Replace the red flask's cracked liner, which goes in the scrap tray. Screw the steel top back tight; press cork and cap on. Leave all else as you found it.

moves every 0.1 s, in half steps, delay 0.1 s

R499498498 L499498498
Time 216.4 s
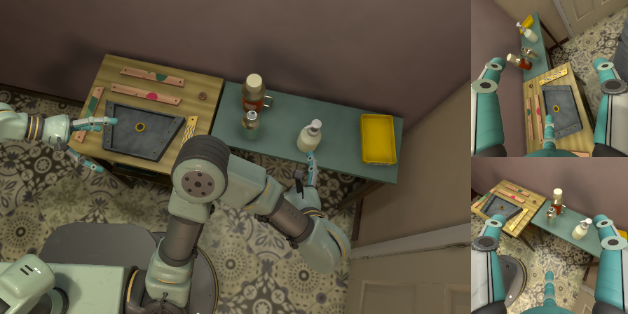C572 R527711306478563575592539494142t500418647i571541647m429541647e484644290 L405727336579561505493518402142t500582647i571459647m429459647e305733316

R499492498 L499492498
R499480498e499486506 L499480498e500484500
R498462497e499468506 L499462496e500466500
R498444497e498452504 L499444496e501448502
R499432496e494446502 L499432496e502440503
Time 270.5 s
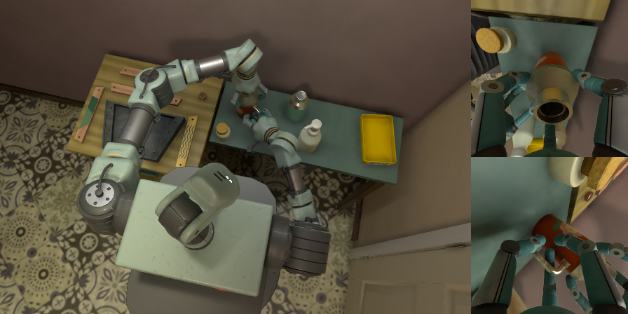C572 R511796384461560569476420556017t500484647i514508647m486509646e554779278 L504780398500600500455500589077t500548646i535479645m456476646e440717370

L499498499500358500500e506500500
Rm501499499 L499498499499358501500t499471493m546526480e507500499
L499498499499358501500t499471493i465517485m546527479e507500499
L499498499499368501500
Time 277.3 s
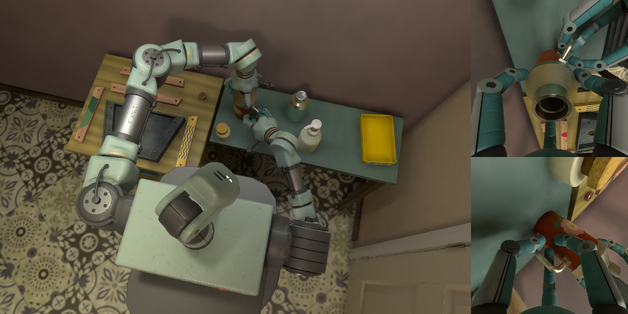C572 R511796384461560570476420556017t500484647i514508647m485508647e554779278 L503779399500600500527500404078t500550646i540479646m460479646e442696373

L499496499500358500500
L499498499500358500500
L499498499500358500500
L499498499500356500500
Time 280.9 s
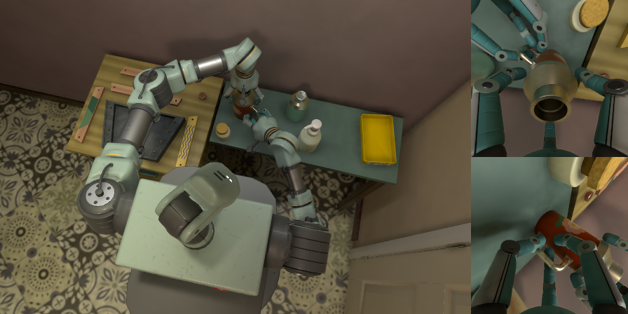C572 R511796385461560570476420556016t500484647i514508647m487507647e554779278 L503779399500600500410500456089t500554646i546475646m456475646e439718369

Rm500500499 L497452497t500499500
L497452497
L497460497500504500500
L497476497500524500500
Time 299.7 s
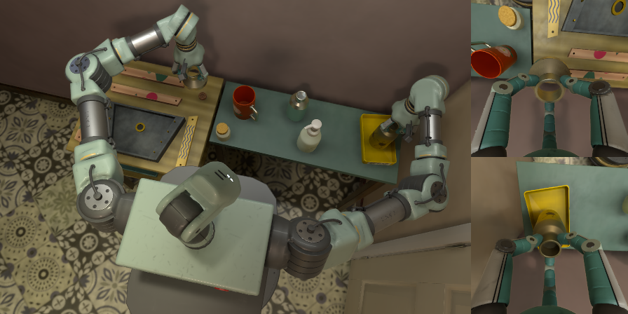C572 R627773366500600500424500565027t500480646i519511647m481512646e613718296 L461756407500600500407500464039t500527645i524487645m476486645e401701370

hold
hold
R497496497t500523488i470482479m529483480
R497496497500502500500t500508497i488493495m511494495
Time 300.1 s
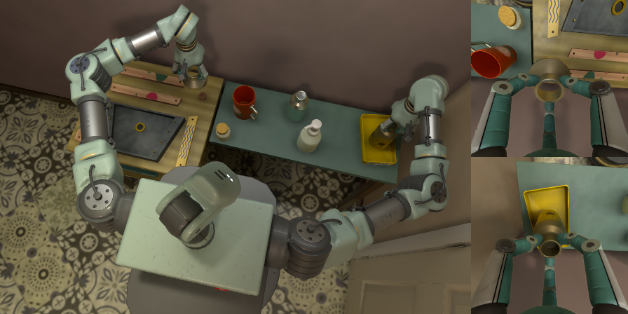C572 R626773366500600500424500565027t500480646i519511647m481512646e613718296 L461756407500600500407500464039t500527645i524487645m476486645e401701370

Rt500499500i501500500m499500500
Rt500498500i502501500m499501500
Rt500497500i502501500m498502500
R499494499t500497500i503501500m498502500
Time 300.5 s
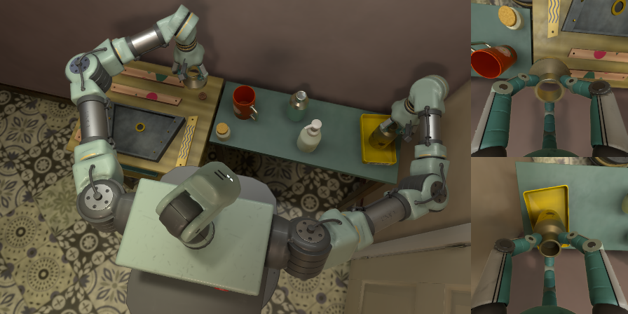C572 R626773366500600500425500566032t500477647i521512647m478512646e613718296 L461756407500600500407500464039t500527645i524487645m476486645e401701370

R497482500t500489500i509505500m491506500
R492466500501498499500m492504500
R469448507t500493500i506504499m495503500
R441438519
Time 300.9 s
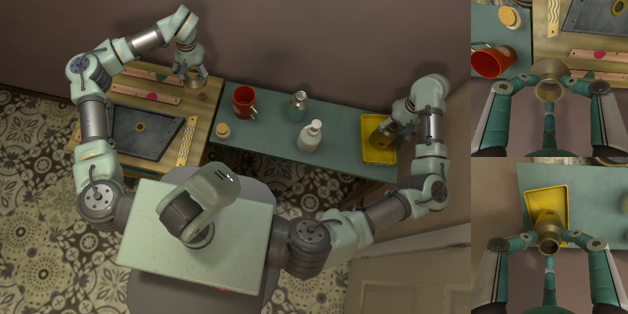C572 R626771366500600500425500566049t500468647i528516647m472517647e613717296 L461756407500600500407500464039t500527645i524487645m476486645e401701370

R407444532
R384456543
R371470546
R367478551499500501500e461502569
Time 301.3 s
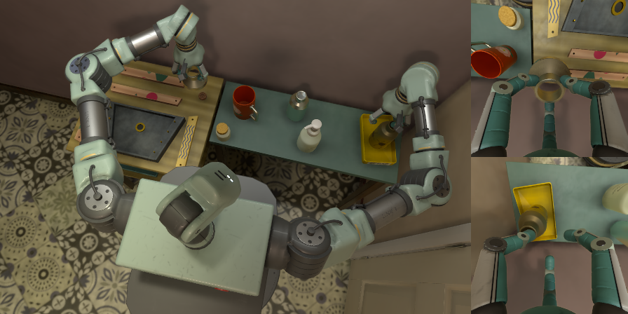C572 R614763371501600501424500565053t500465647i530518646m470518647e613714300 L461756407500600500407500464039t500527645i524487645m476486645e401701370

R365484549e453504576
R365488549e448506576
R365492549
R365494549
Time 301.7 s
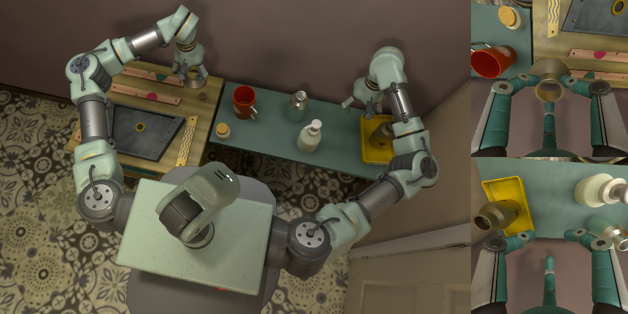C572 R592760379500600500424500565053t500465647i531518646m470518647e606714311 L461756407500600500407500464039t500527645i524487645m476486645e401701370

R365498549
R365502549
R371510546
R381516543e417518566
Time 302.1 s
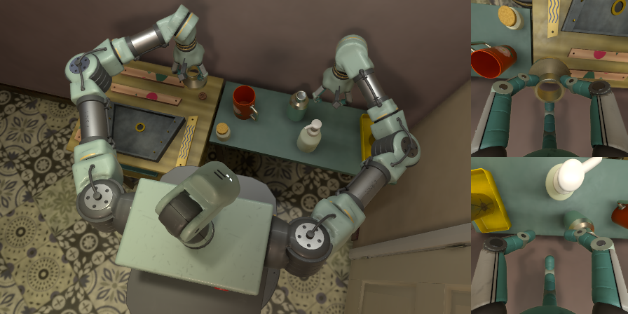C572 R570760388500600500424500565053t500465647i531518646m470518647e596713323 L461756407500600500407500464039t500527645i524487645m476486645e401701370

R410522532
R437522520
R467516509
R486508502
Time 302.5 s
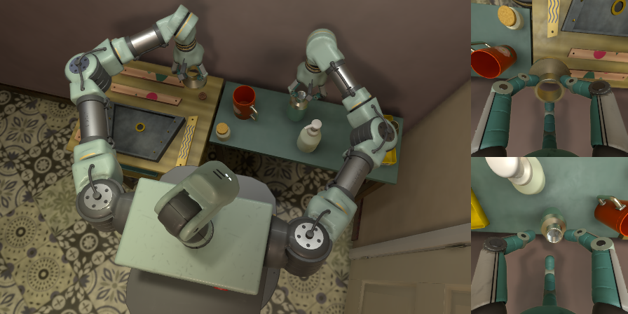C572 R553764394500600500424500565053t500465647i531518646m470518647e585716332 L461756407500600500407500464039t500527645i524487645m476486645e401701370

hold
hold
hold
hold
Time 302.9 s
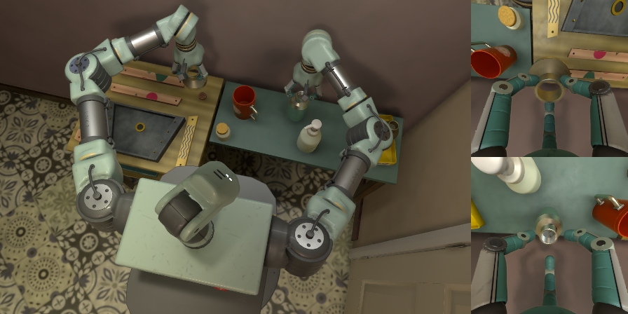C572 R552765395500600500424500565053t500465647i531518646m470518647e584717333 L461756407500600500407500464039t500527645i524487645m476486645e401701370

hold
hold
hold
R502504496
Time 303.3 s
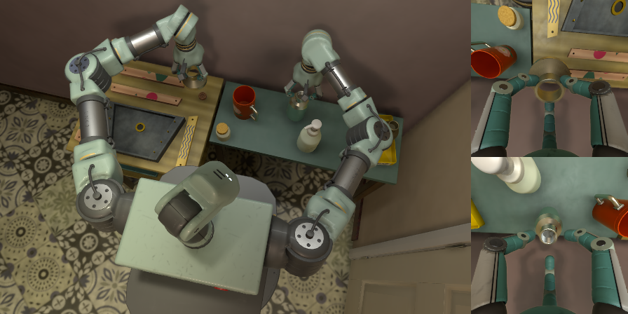C572 R552765395500600500424500565053t500465647i531518646m470518647e584717333 L461756407500600500407500464039t500527645i524487645m476486645e401701370

R503514494
R503528494
R503538494
R502538496
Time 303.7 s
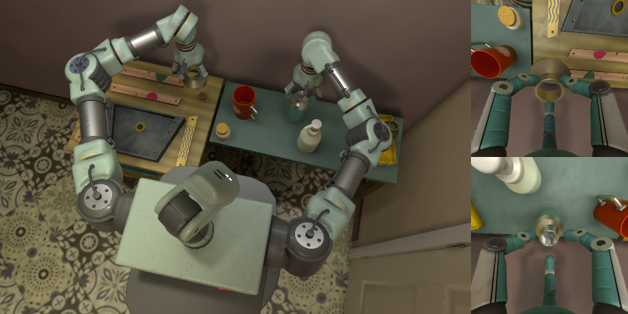C572 R552767395500600500424500565053t500465647i531518646m470518647e584718332 L461756407500600500407500464039t500527645i524487645m476486645e401701370

R500530497
R500516497
R499506499
hold
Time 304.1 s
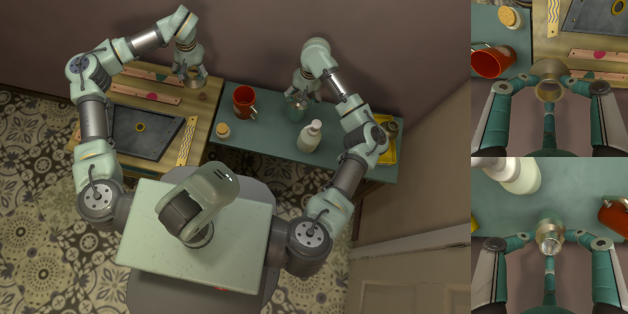C572 R552773395500600500424500565053t500465647i531518646m470518647e583722331 L461756407500600500407500464039t500527645i524487645m476486645e401701370

hold
hold
Rt500504500i497498500m503498500
Rt500512500i490494500m510494500
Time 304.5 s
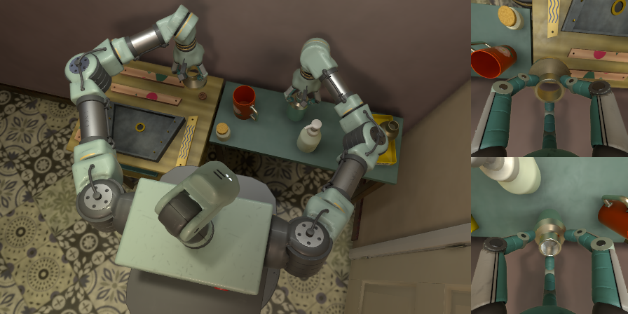C572 R552773395500600500424500565053t500465647i531518646m470518647e583722331 L461756407500600500407500464039t500527645i524487645m476486645e401701370

Rt500512500m510494500
Rt500512500i490494500m510494500
Rt500505500i491495500m504497500
Rt500505497i494496497m507496497
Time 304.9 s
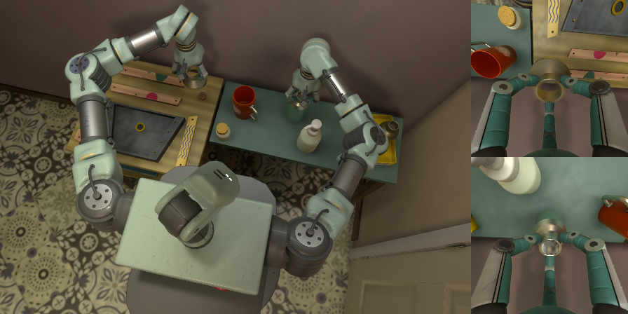C572 R552773395500600500424500565032t500477647i522513647m479512647e583722331 L461756407500600500407500464039t500527645i524487645m476486645e401701370

R500498497t500518491i479488488m522487487
Rt500529483i467481475m534480474
R500494497t500531481i464479471m537479470
R499482496
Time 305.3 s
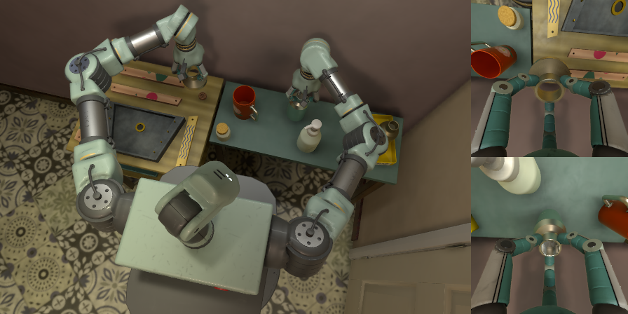C572 R552774395500600500424500565028t500479646i520512646m481511646e583722331 L461756407500600500407500464039t500527645i524487645m476486645e401701370

R494464497m536479471
R483436499
R466412502
R445398502
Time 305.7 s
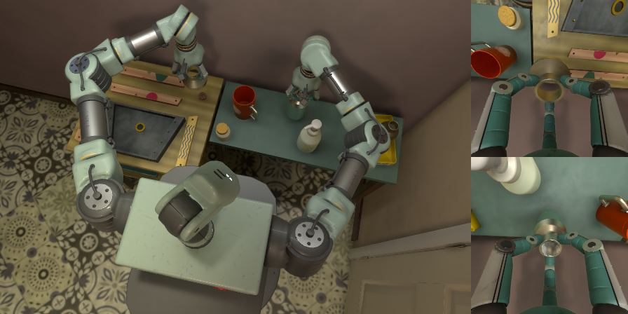C572 R552769395500600500424500565028t500480646i520512646m481512646e584720332 L461756407500600500407500464039t500527645i524487645m476486645e401701370

R425394504
R411398504e450428549
R401404505e439434549
R392412505
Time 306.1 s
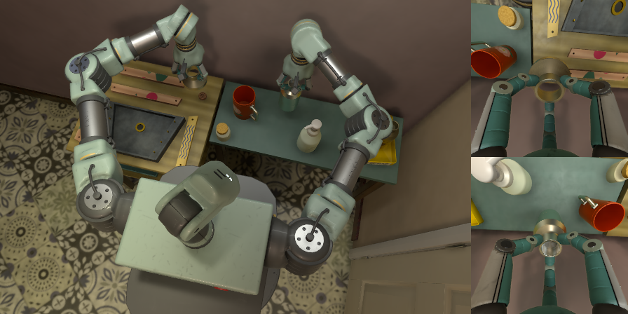C572 R541753396500600500424500565027t500480646i520512646m481512646e580707338 L461756407500600500407500464039t500527645i524487645m476486645e401701370

R388420506
R381430507
R379442509
R384470507
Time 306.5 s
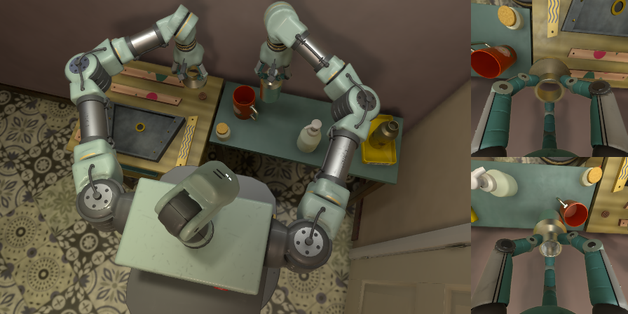C572 R523740397500600500424500565027t500480646i520512646m481512646e568696346 L461756407500600500407500464039t500527645i524487645m476486645e401701370

R396498506e411500525
R428522502e431528517
R462530500e457538510
R487524498e484528501
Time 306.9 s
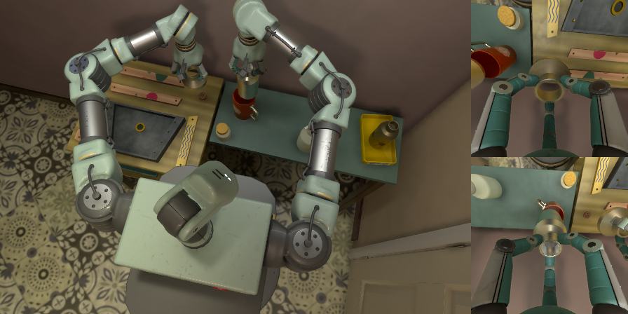C572 R505738399500600500424500565027t500480646i520512646m481512646e554694350 L460756407500600500407500464039t500527645i524487645m476486645e401701370

hold
hold
hold
hold
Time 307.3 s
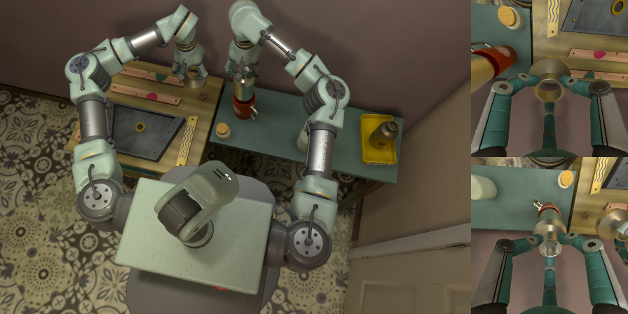C572 R503741399500600500424500565027t500480646i520512646m481512646e553697351 L461756407500600500407500464039t500527645i524487645m476486645e401701370

R502508496
R503520497
R504534496
R503544497
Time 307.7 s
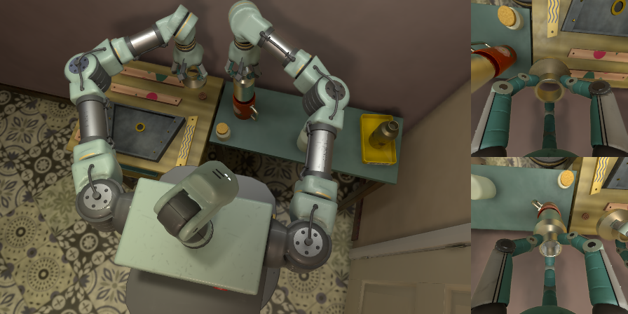C572 R503743399500600500424500565027t500480646i520512646m481512646e553698350 L460756407500600500407500464039t500527645i524487645m476486645e401701370

R503560497
R503576497
R502590496
R503594497
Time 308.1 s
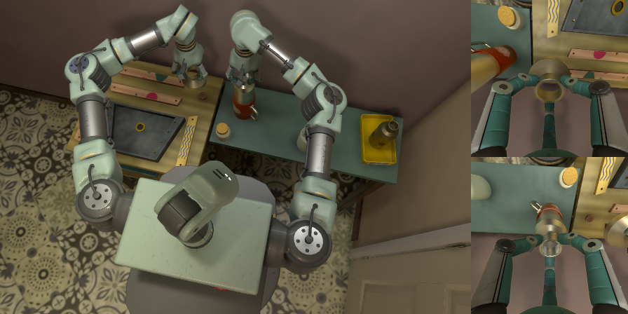C572 R503753399500600500424500565027t500480646i520512646m481512646e553705350 L460756407500600500407500464039t500527645i524487645m476486645e401701370

R503586497e485570487
R503570497e485560487
R502552496
R502536496
